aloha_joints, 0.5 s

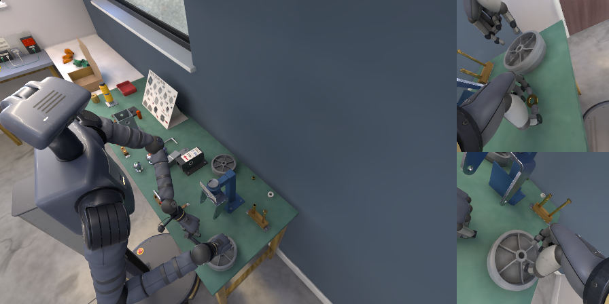R joints -25 13 9 115 29 -58 -24, 359 -273 100, 0 0 -100, 95 30 0, 28, tips 15 17 125, 15 76 126, 6 44 74, -10 41 66, -22 39 60. L joints 43 8 -116 88 0 -47 72, 280 -114 18, 0 0 -100, -58 81 0, 14, tips 17 -26 107, 17 -66 108, 6 -44 66, -10 -40 59, -21 -40 53. Torso joints 903. Base. Camera 235 -603 1178, 32 57 -76, 86 -50 -2
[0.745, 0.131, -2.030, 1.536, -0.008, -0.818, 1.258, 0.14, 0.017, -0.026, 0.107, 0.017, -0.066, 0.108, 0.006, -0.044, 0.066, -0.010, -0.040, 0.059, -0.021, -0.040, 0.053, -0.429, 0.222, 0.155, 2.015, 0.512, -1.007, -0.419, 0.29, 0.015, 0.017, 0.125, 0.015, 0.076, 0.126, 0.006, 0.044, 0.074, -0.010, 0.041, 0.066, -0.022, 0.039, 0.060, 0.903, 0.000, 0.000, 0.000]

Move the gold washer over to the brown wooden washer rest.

[0.770, 0.194, -2.038, 1.610, -0.025, -0.827, 1.287, 0.00, 0.017, -0.029, 0.105, 0.018, -0.061, 0.107, 0.006, -0.045, 0.064, -0.010, -0.041, 0.057, -0.022, -0.041, 0.052, -0.429, 0.220, 0.153, 2.016, 0.508, -1.008, -0.417, 0.29, 0.015, 0.018, 0.125, 0.016, 0.076, 0.125, 0.006, 0.044, 0.075, -0.010, 0.041, 0.066, -0.021, 0.039, 0.060, 0.903, 0.000, 0.000, 0.000]
